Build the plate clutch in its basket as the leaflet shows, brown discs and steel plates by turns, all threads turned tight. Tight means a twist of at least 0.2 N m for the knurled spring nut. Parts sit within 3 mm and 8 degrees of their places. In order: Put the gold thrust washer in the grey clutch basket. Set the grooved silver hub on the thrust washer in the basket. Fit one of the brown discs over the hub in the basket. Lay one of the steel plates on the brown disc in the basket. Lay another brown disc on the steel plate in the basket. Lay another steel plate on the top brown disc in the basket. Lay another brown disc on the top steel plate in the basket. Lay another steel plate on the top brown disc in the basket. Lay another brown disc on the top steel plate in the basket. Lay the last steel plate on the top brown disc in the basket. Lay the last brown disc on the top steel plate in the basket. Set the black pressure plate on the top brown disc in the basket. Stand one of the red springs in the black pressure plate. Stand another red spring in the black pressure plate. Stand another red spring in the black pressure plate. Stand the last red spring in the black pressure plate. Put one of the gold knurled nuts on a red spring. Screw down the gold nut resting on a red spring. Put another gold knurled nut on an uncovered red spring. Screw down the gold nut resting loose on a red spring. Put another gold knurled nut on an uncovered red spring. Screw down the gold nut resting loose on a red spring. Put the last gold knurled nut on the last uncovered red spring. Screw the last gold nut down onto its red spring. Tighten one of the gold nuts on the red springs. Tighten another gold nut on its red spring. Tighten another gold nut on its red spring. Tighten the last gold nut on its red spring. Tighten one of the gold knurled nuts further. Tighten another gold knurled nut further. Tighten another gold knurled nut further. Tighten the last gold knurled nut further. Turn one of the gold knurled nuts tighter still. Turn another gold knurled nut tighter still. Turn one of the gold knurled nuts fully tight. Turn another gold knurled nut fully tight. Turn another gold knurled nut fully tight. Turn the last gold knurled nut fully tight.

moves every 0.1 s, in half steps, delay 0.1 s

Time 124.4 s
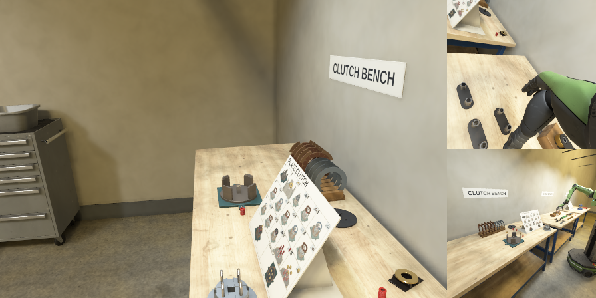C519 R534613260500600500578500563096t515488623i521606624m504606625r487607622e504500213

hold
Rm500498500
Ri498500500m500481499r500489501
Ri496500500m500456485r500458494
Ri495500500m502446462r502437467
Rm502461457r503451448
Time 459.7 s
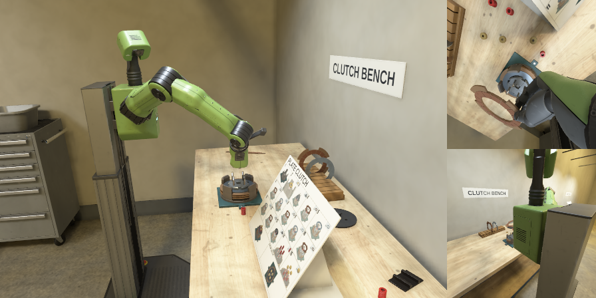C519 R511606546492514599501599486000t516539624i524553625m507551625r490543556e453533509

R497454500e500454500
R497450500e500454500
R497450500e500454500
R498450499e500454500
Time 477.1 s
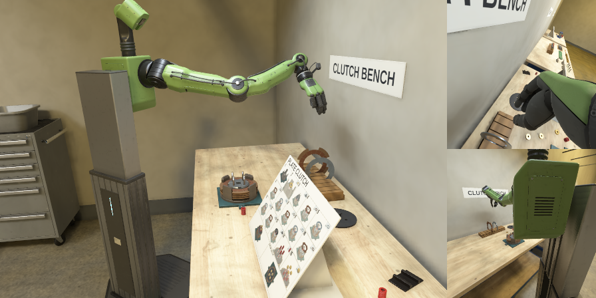C519 R596576580522598503513500401013t515533625i524561626m506561625r490540566e513550590

R500558500e500550502
R498556500e500550502
R498550500e500548500
R498546500e500546500
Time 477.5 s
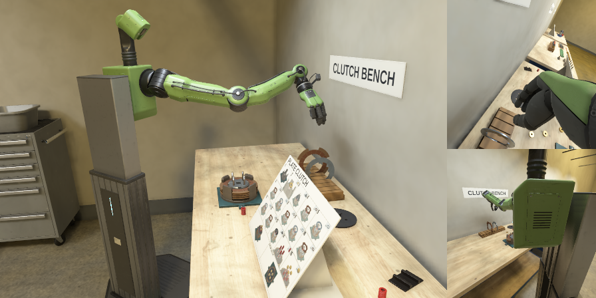C519 R597588580521598503512500401013t515533625i524561626m506561625r490540566e513561590

R498548500e500546500
R498546500e500546500
R498548500e500546500
R498544498e500546500
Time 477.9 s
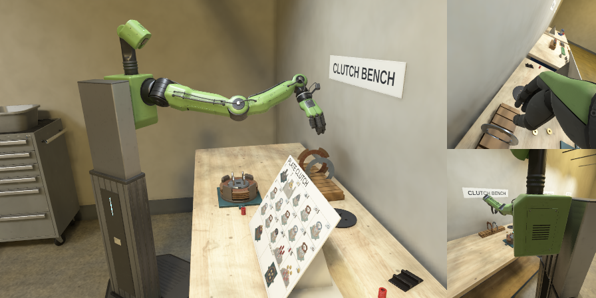C519 R597598580521598503513500401013t515533625i524561626m506561625r490540566e513571590

R498546498e500546500
R498544500e500546500
R498548500e500546500
R498546500e500546500
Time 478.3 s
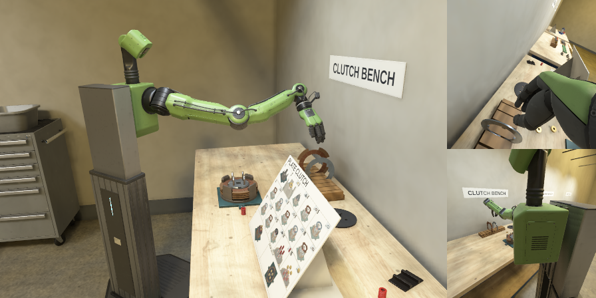C519 R597608580521598503512500401013t515533625i524561626m506561625r490540566e513581590

R498540500e500544500
R498530500e500538498
R498518500e500522498
hold
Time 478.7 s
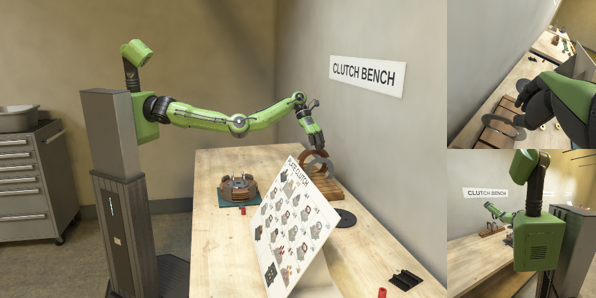C519 R597615580522598503513500401013t515533625i524561626m506561625r490540566e513590590

hold
R502516502500500500500
R506534502
R506542500500500502500
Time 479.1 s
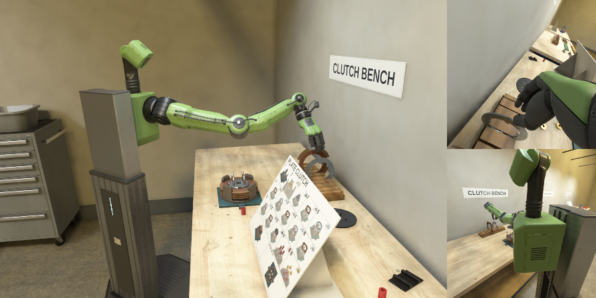C519 R597618580522598503513500401013t515533625i524561626m506561625r490540566e513591590

R504534500
R500520500
hold
R498500500500500500500
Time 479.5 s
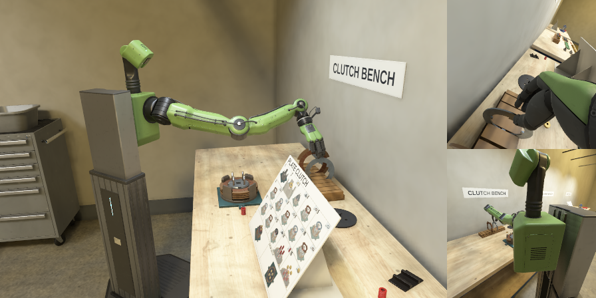C519 R598624580520598503512500401013t515533625i524561626m506561625r490540566e513593591

hold
R500500500
hold
R500506502
R500516504
R500524504
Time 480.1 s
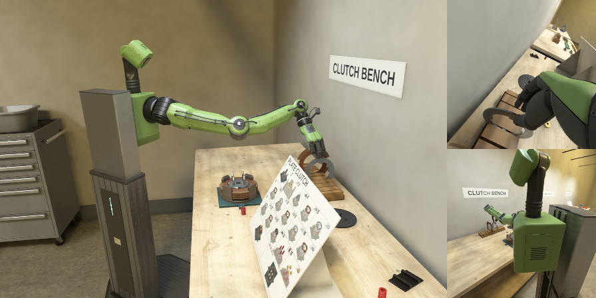C519 R598624580520598503512500401013t515533625i524561626m506561625r490540566e513593591

R500524502498500500500
R500518500
R500508500500500500500
hold
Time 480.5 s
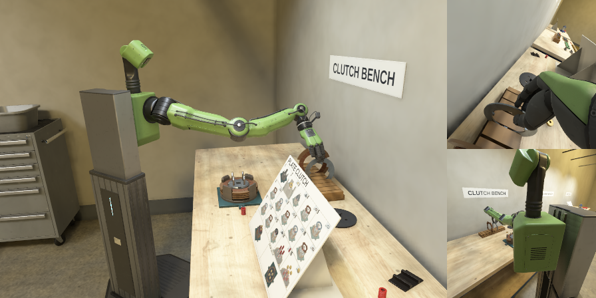C519 R598629580520598502512499401013t515533625i524561626m506561625r490540566e512595592

hold
Rt500506500i500494500m500495500
hold
Rt500506500i500493500m500494500
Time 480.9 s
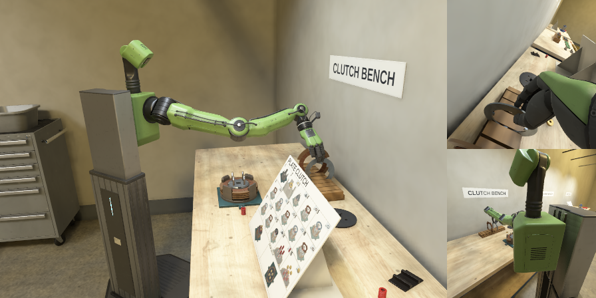C519 R598629580520598502512500401008t515535625i524558626m506558626r490540566e512595592

Rt500506500i500494500m500494500
Rt500502499i499498499m500499499
Rt501513495i498494497m499496497r500500498
Rt503524489i497489494m499491494r500500497
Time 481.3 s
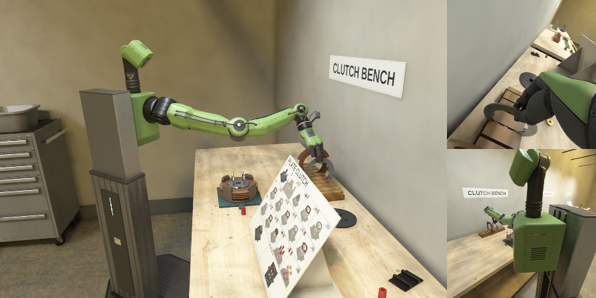C519 R598629580520598502512500401000t515538625i524553626m506554625r490540566e512595592

Rt505532484i497487493m499488493
Rt504530485i496486492r500500497
Rt504530485i495484492m499487493r500500497
Rt504529486
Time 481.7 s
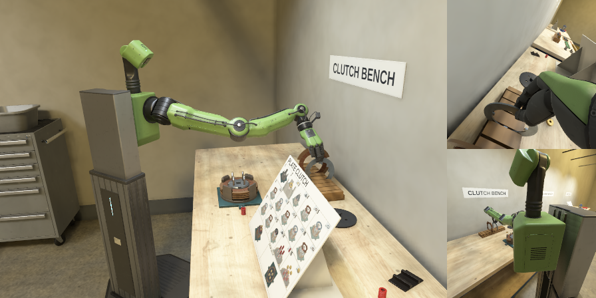C519 R598629580520598502512500401000t514541624i522553625m505553624r490540562e512595592

Rr500501497
hold
hold
R498484502i503483493r500501497
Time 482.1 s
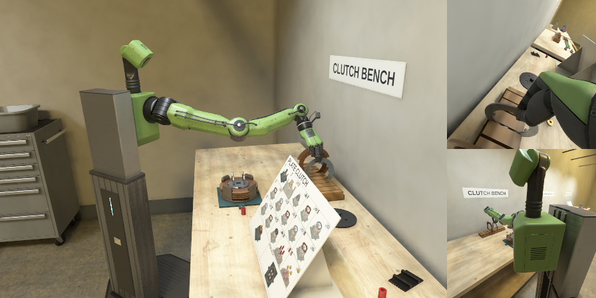C519 R598629580520598502512500401000t512541624i517553625m502553624r490541559e512595592

R498468500500500498500
R498456500502500496500
R496448500
R494440500502500496500t505530485i503483492m503488494r500501499
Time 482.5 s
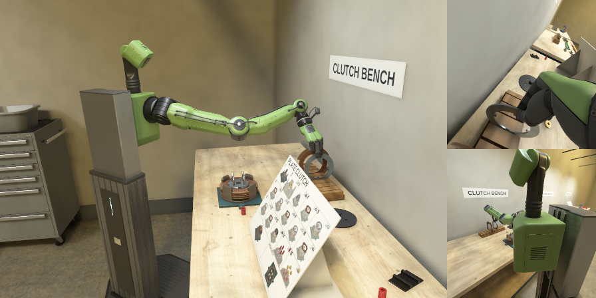C519 R598623580522598503512500401000t512541624i517553625m502553624r490542556e512594591

R494432500500498494500
R494426502498490496500
R494424506496480498500
R497426510492468503500t503530485
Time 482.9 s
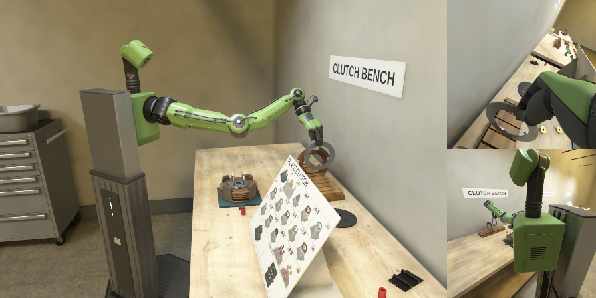C519 R597609581524597503518499402000t513541624i518553625m504552624r490543555e513590589

R497428514490460507500
R497432516488456507500
R495434520486456507500t502529486i501482492
R494438524486456507500
